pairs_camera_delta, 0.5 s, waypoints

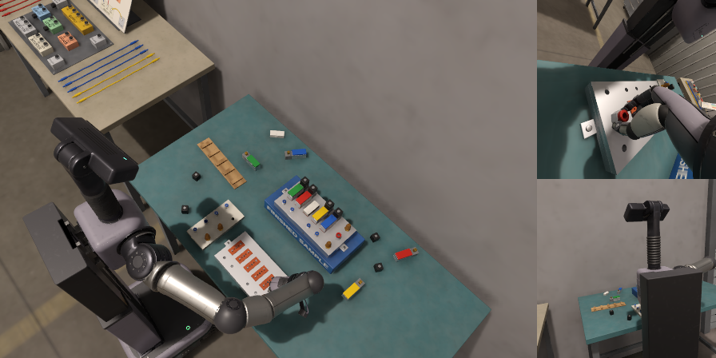R 32 388 1429, -2 52 86, -96 -25 13, 8, tips 12 25 104, 13 54 106, 6 37 61, -9 34 54. Base. Camera 2323, 4 -51 -86

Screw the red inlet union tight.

position x=+0 y=+0 z=+1 rotation rx=-1.7 ry=+37.5 rz=+62.9 grip=-8 thumb thumb_x=+2 thumb_y=+17 thumb_z=-6 index index_x=+3 index_y=-20 index_z=-7 middle middle_x=+0 middle_y=+0 middle_z=-6 ring ring_x=+0 ring_y=+0 ring_z=-3 | base forward=+0 left=+0 turn_left=+0.0
